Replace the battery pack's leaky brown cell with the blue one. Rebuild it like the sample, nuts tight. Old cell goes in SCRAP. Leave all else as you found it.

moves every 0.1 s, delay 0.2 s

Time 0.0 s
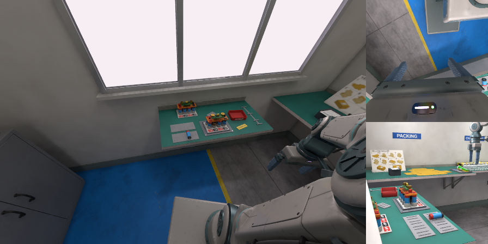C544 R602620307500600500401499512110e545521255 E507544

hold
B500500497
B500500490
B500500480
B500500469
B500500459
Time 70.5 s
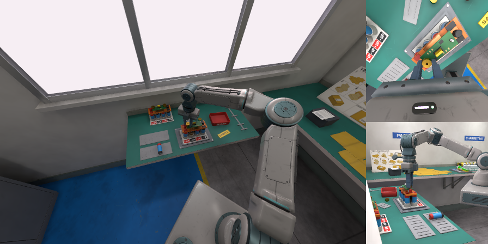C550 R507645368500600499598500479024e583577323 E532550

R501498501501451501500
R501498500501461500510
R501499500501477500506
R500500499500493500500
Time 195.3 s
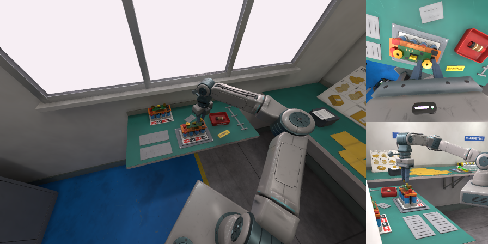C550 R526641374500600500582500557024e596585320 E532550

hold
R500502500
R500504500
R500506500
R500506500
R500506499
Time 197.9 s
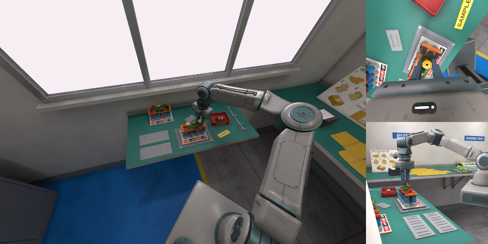C550 R526645374500600500554500416024e593574317 E532550

R500500500499557500500e491485496
R500500500499558500500
R500500500499558500500e489484495
R500500500499558499500
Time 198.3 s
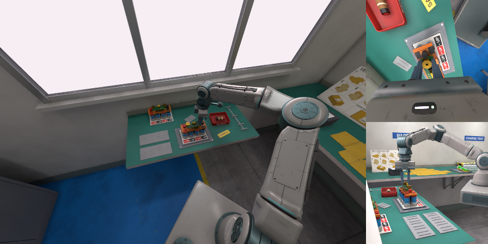C550 R526645374499600500475500403023e589567314 E532550

R500500500498558500500e487485496
R500500500498558500500
R500500500498558500500e486485495
R500500500499558500500
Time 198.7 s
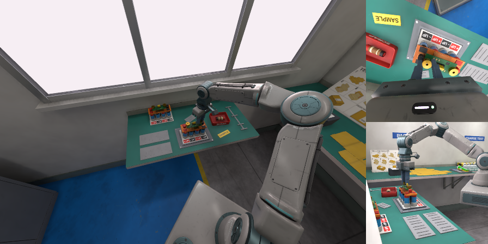C550 R526645374500600500412500453023e584560312 E532550

R499500500499557500500e486486495
R499501500499557500500
R499501500499558500500e485488495
R500501500499558500500
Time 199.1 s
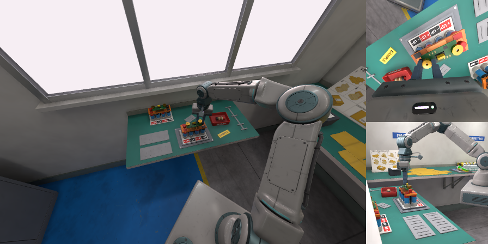C550 R525645374500600500405500532023e577554310 E532550

R500501500499558500500
R500501500499558500500e483489495
R500501500499557500500
R500501500499557500500
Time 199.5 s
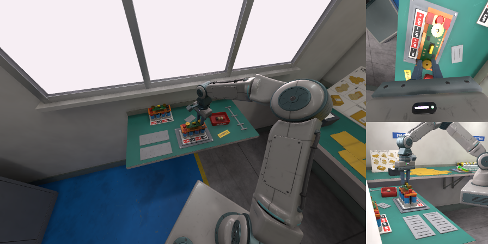C550 R526645374500600500461500592023e570549308 E532550

R500501500499556500500e483493496
R500501500499550500500
R500501500500540500510
R500501500500523500508
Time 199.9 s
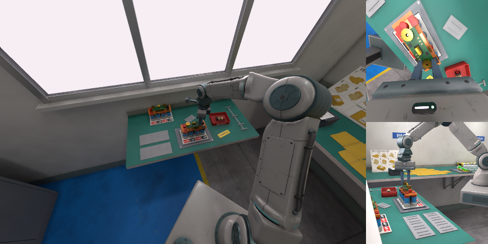C550 R526645374500600500536500593023e563545306 E532550

hold
hold
R500500500500497500500
R500500500500485500500e507503503
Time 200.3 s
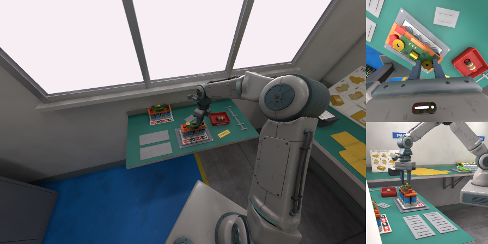C550 R526645374500600500555500584031e561544305 E532550

R500500500500471500500
R500500500500457500500
R500500500500448500500e517509505
R500499500500443500500
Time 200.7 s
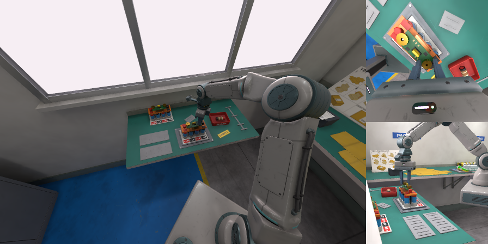C550 R525645374500600500520500598031e564546306 E532550

R501500500501442500500e520511505
R499500499501442500500
R500500499500442500500
R500499500500442500500e518513506
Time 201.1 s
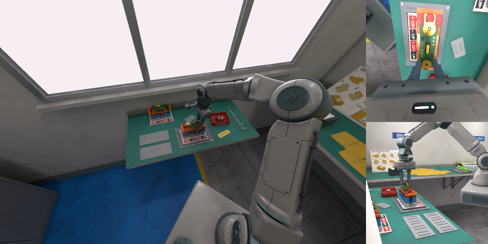C550 R526645374500600500442500582031e572550308 E532550

R500500500501443500500
R500500500501443500500e518515506
R500500500500442500500
R500500500500442500500
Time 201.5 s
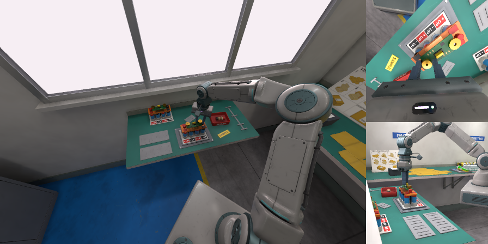C550 R525645374500600501401500513031e579555310 E532550

R500500500501443500500e516517506
R499500499501443500500
R501500500500442500500
R500500500500442500500e512518506
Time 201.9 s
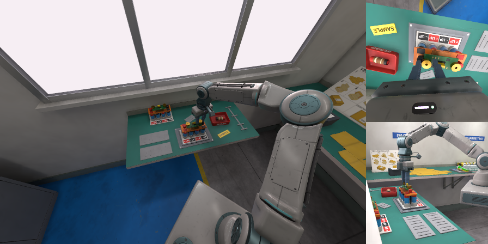C550 R526645374500600500423500436031e586562313 E532550

R500500500501442500500
R500500500501442500500e511518506
R500500500501442500500
R500500500501443500500e509518505
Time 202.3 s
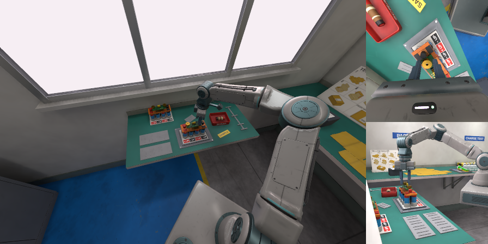C550 R526645374500600500496500400031e590569315 E532550

R500500500501443500500
R500500499501442500500e507517505
R500500500501442500500
R500500500501442500500e506517505
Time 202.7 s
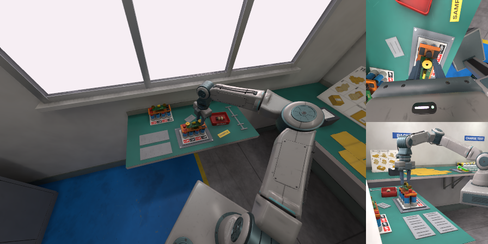C550 R526645374500600500571500429031e594576317 E532550

R500500500501442500500
R500500500501442500500e504516504
R500500500501444500500
R500500499500451500500e503513503
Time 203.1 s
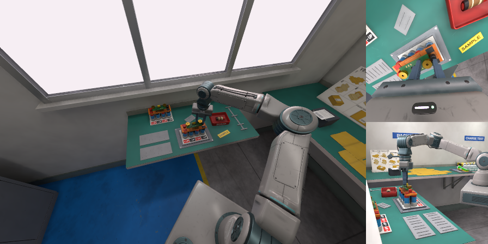C550 R525645374500600500600500504031e596583319 E532550

R500500500500461500500
R500500500500477500500
R500500500
hold
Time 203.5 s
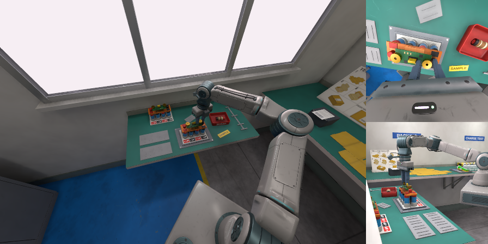C550 R526645374500600500582500557031e596586320 E532550

R500500500500500500484
hold
hold
R500500499
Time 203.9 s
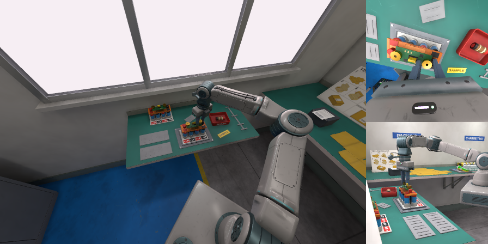C550 R526645374500600500582500558024e596586320 E532550

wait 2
R500500499500515500500
R500500499500531500500e499495499
R500500499499545500500
R500500499499553500500e497488497
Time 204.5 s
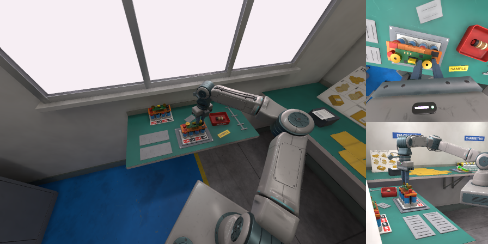C550 R526645374500600500592500540024e596585320 E532550

R500500499499557500500
R500500499499557500500e495487497
R500500499499558500500
R499500499498558500500e494486497
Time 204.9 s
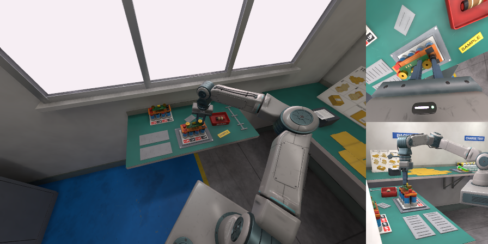C550 R526645374500600501593500464024e595579318 E532550

R499500499498558500500
R499500499499558500500e493485496
R499500500499558500500
R499500500499558500500
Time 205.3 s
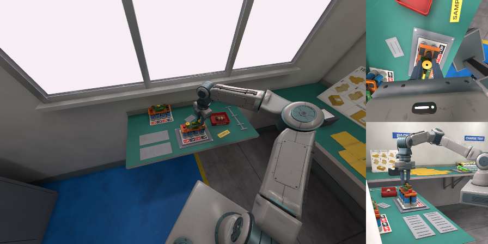C550 R526645374500600500536500407024e592573316 E532550

R499500500499558500500e490484496
R499500500499557500500
R499500500499557501500
R499500500499558501500e488485495
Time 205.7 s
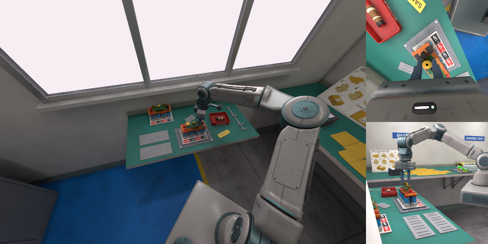C550 R526645374500600501456501410024e588566314 E532550

R499500500498558501500
R499501500498558501500
R499501500499558500500e486486496
R499501500499558500500
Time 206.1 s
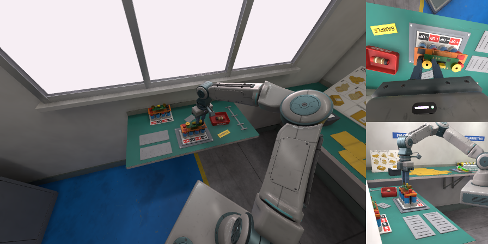C550 R526645374500600500404500472024e582559312 E532550

R500501500499558501500
R500501500499558500500e484487495
R500501500499557500500
R500501500500557500500
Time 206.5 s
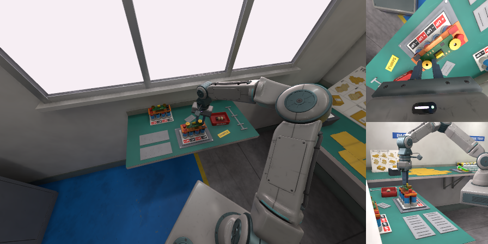C550 R526645374500600500415500552024e576553310 E532550

R500501500500558500500e483489495
R500501500499558500500
R500501500499558500500
R500501500499556500500e483492496
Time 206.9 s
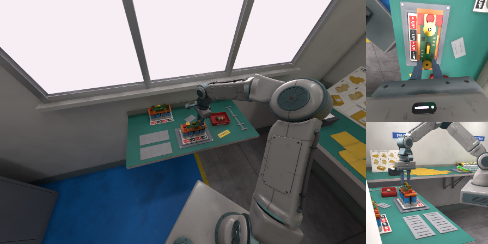C550 R525645374500600500480500598024e569548307 E532550

R500501500499549500500
R500501500499539500510
R500501500499523500507
hold
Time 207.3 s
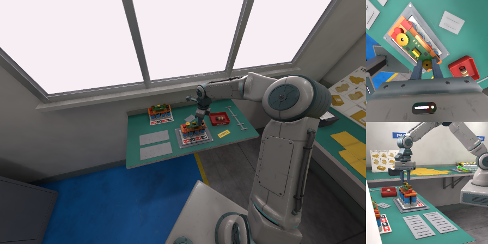C550 R525645374500600500548500588034e562545306 E532550

hold
R500500499500497500500
R500500500500485500500
R500500500500471500500e511505503
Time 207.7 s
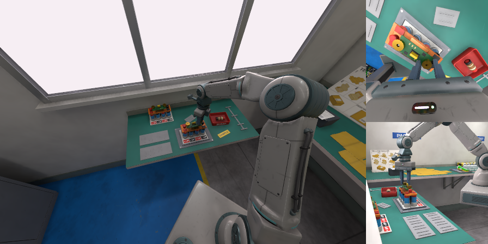C550 R526645374500600500554500584031e562545305 E532550

R501500500501457500500
R501500500501448500500
R500499500501443500500e519510505
R499500500500442500500
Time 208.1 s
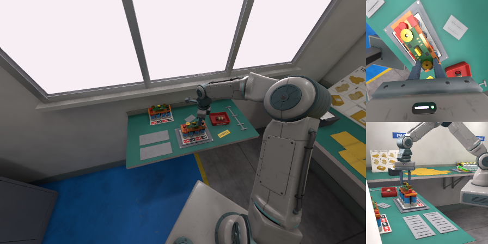C550 R526645374500600500501500600031e566547307 E532550

R500500500500442500500
R500499500501442500500e518512506
R500499500501442500500
R501500499500443500500
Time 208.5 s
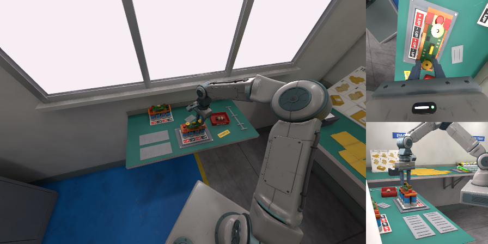C550 R525645374500600500427500568031e574552309 E532550

R500500500500443500500e517516506
R500500500501442500500
R501500500501442500500e517517506
R500500499501442500500
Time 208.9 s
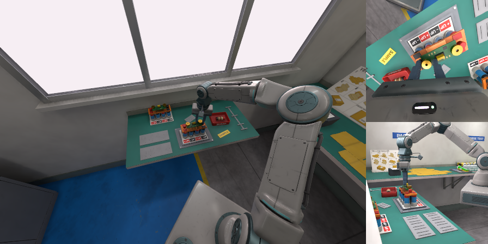C550 R526645374500600500400500492031e581557311 E532550

R499500500500443500500e514518507
R500500500500443500500
R500500500501442500500e512518506
R500500500501442500500
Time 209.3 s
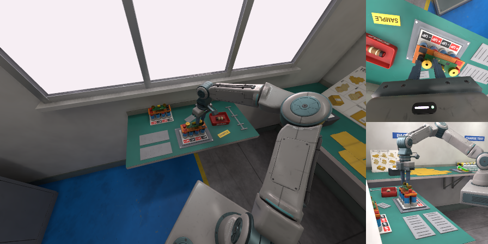C550 R525645374500600500438500421031e587565314 E532550

R500500500501442500500e511518505
R500500500501442500500
R500500499501443500500e509518505
R500500499501443500500
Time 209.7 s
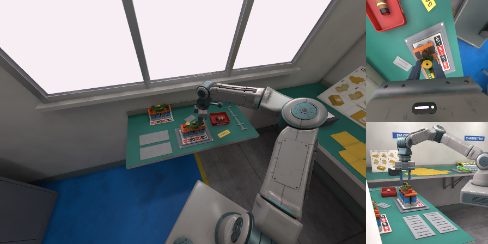C550 R525645374500600500517500401031e592572316 E532550

R500500500501442500500e507517505
R501500500501442500500
R500500500501442500500e505516505
R500500500501442500500
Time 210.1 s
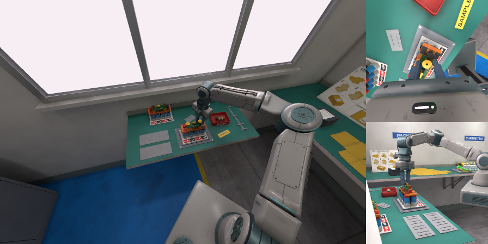C550 R526645374500600500584500445031e595579318 E532550

R500500500501442500500e503516505
R500499500501444500500
R500500500501451500500e502512503
R500500500501461500500
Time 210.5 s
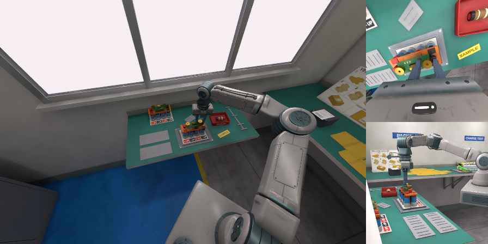C550 R525645374500600500597500524031e596585319 E532550

R500500499500477500500
hold
R500500500
R500500500500500500484
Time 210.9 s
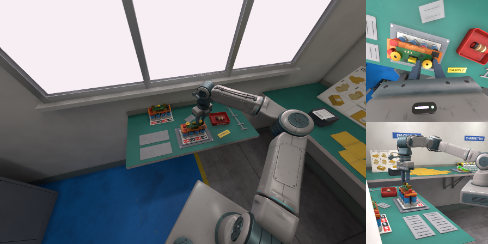C550 R525645374500600500582500558031e597586320 E532550

R500500500
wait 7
R499500499
hold
hold
R499500499500515500500e500499500
R499500499499531500500
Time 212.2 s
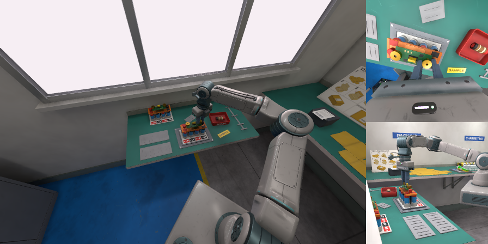C550 R525645374500600500582500558024e596586320 E532550

R499500499499545500500e498491498
R499500499499553500500
R499500499499557500500e496487497
R499500499499558500500
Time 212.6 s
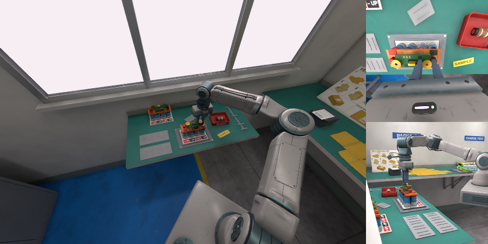C550 R525645374500600500599500514024e596583319 E532550

R499500499499558500500e495486497
R499500499499558500500
R499500499499558500500e493485496
R499500499499558500500
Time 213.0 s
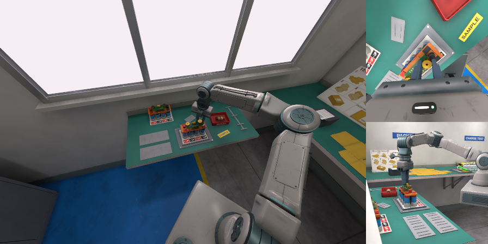C550 R526645374500600500578500437024e594577317 E532550

R499500499498558500500e492485496
R499500499498558500500
R499500499499558501500e491484496
R499500499499558500500
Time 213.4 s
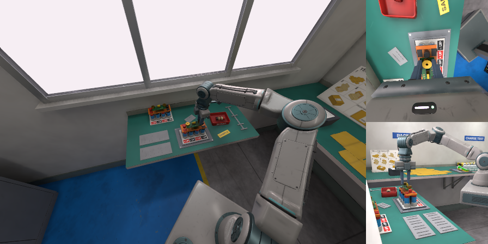C550 R526645374500600500506500400024e590570315 E532550

R499500499499558500500e489484495
R499500499499558500500
R499500499499557501500
R499500499499557501500e487485495
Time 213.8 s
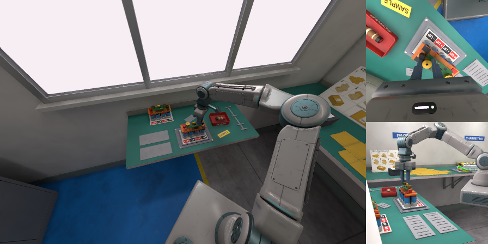C550 R526645374500600501430501428024e586563313 E532550

R499500499499558501500
R499500499499558501500
R499501499499558500500e484486495
R499501499499558500500
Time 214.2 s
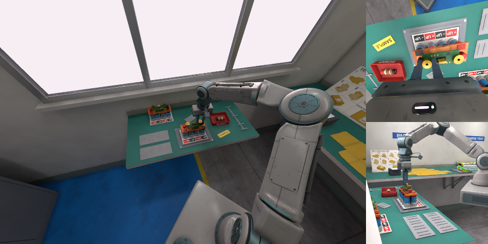C550 R525645374500600501400500503024e579556311 E532550

R499501499499558501500
R499501499499558501500e484489495
R499501499499558500500
R499501499499557500500
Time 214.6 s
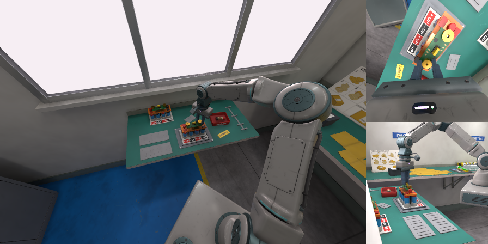C550 R526645374500600500434500575024e573550308 E532550

R499501499499557500500e483491496
R499501499499556500500
R500501499499550500500
R500501499500539500510
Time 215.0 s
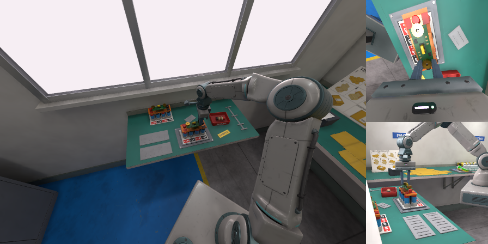C550 R525645374500600500511500599023e565546306 E532550

R500501499500523500508
R500500500500506500500e501501501
R500500501500487500500
R501500500500471500500
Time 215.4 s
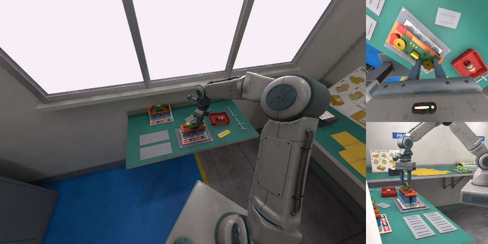C550 R525645374500600500555500584031e562545305 E532550

R500500500500456500500
R500499500500447500500e518509505
R500499500500443500500
R501500500501442500500
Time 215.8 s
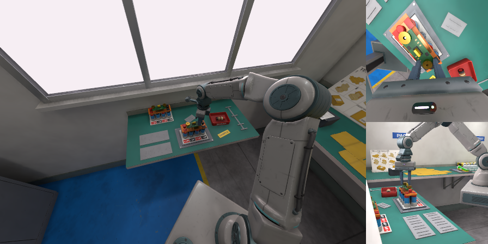C550 R525645374500600500511500599031e567547307 E532550

R500500500501442500500e519512505
R500500500500443500500
R500500500500443500500
R500499500501442500500e518514506
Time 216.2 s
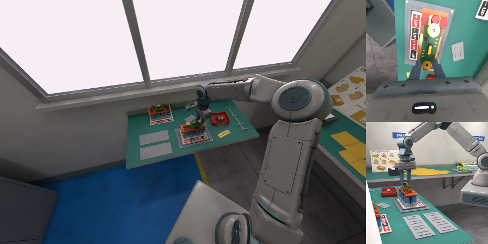C550 R525645374500600500434500575031e575552309 E532550

R500499499501442500500
R501500500500442500500
R499500500500442500500e515517507
R500500500501443500500
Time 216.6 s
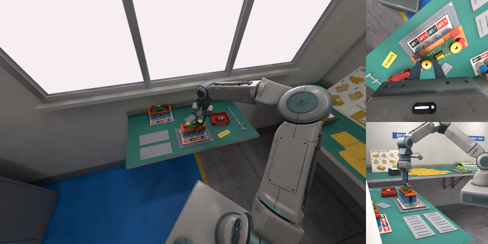C550 R525645374500600500400500502031e581558311 E532550

R501500500501443500500e515518506
R500500499500442500500
R499500500500442500500
R500500500501443500500e512518505
